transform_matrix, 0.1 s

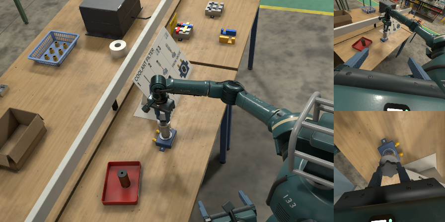R 547 -461 161, 1 1 -100, 89 -46 0, 39. L 318 82 435, 28 -85 -44, -96 -29 -3, 110. Base. Camera 355 578 1390, 11 -66 -75, -99 -6 -9
right matrix: 0.458 0.889 0.006 0.547 0.889 -0.458 0.005 -0.461 0.007 0.003 -1.000 0.161; gripper: 0.039
left matrix: 0.106 -0.955 0.276 0.318 -0.428 -0.294 -0.855 0.082 0.898 -0.027 -0.440 0.435; gripper: 0.110
base: 0.000 0.000 0.000

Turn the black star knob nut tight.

right matrix: 0.831 0.556 -0.008 0.547 0.556 -0.831 0.013 -0.461 0.000 -0.015 -1.000 0.160; gripper: 0.029
left matrix: 0.106 -0.955 0.276 0.318 -0.427 -0.294 -0.855 0.082 0.898 -0.027 -0.440 0.435
